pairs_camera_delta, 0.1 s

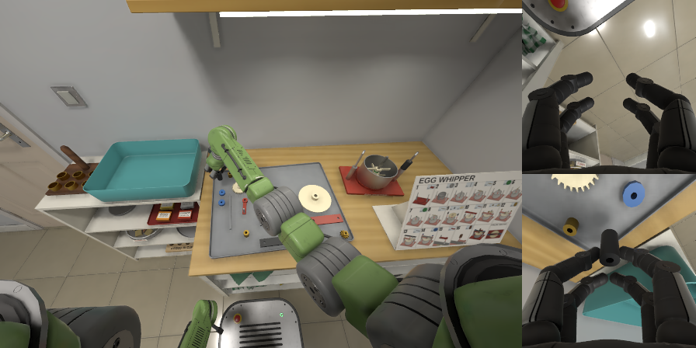R -201 -15 818, -29 41 86, -62 60 -50, 18, tips 18 -16 147, 18 18 146, -18 8 144, -18 -9 143. L -261 681 827, -23 70 67, -45 53 -71, 40, tips 18 28 147, 18 -28 147, -18 -28 147, -18 28 147. Base. Camera 1580, 0 -64 -77

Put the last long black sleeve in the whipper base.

R: position x=+15 y=-6 z=+0 rotation rx=+0.0 ry=+0.2 rz=+0.2 grip=-14 thumb thumb_x=+0 thumb_y=+6 thumb_z=-2 index index_x=+0 index_y=-9 index_z=-3 middle middle_x=+0 middle_y=+0 middle_z=-1 ring ring_x=+0 ring_y=+0 ring_z=+0 | L: position x=+0 y=+0 z=+0 grip=-1 index index_x=+0 index_y=+0 index_z=+0 middle middle_x=+0 middle_y=+0 middle_z=+0 ring ring_x=+0 ring_y=+1 ring_z=+0 | base forward=+0 left=+0 turn_left=+0.0
